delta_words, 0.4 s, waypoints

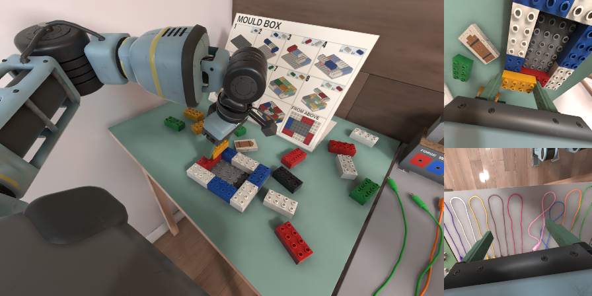R 465 221 -113, 1 100 -1, -82 1 57, 110. L -12 330 351, -25 95 19, -61 0 -80, 63. Base. Head 35 44. Camera 376, 0 69 72, 100 0 0

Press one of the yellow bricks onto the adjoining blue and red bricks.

R right 0 L left 2 down 18 away 1 tipaway 0 close 10 B500500500
